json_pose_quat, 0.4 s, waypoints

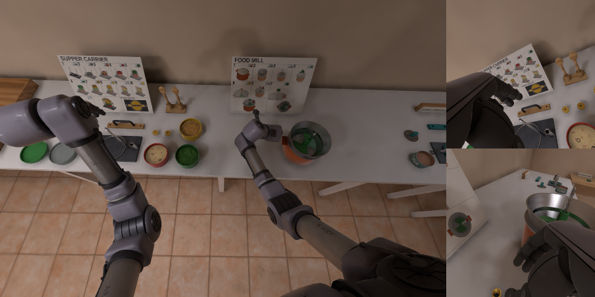R 548 -392 100, 39 -17 -90, -38 -92 1, 32, tips 15 24 124, 23 70 126, 5 70 125, -11 40 66, -27 37 60. L 602 236 412, 0 0 -100, -100 0 0, 96, tips 15 12 123, 26 -105 124, 5 -106 125, -16 -106 122, -40 -102 103. Base. Camera 216 -20 880, 38 -14 -92, -35 -94 0
{"right": {"position": [0.548, -0.392, 0.100], "rotation": [0.046, 0.957, -0.190, 0.214], "gripper": 0.032, "thumb": [0.015, 0.024, 0.124], "index": [0.023, 0.070, 0.126], "middle": [0.005, 0.070, 0.125], "ring": [-0.011, 0.040, 0.066], "little": [-0.027, 0.037, 0.060]}, "left": {"position": [0.602, 0.236, 0.412], "rotation": [0.001, -0.707, 0.707, 0.000], "gripper": 0.096, "thumb": [0.015, 0.012, 0.123], "index": [0.026, -0.105, 0.124], "middle": [0.005, -0.106, 0.125], "ring": [-0.016, -0.106, 0.122], "little": [-0.040, -0.102, 0.103]}, "base": [0.000, 0.000, 0.000]}

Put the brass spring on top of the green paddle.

{"right": {"position": [0.554, -0.395, 0.065], "rotation": [0.042, 0.956, -0.194, 0.217], "thumb": [0.015, 0.023, 0.124], "ring": [-0.011, 0.041, 0.065], "little": [-0.027, 0.038, 0.059]}, "left": {"position": [0.601, 0.236, 0.412], "rotation": [0.000, -0.707, 0.707, 0.000]}}
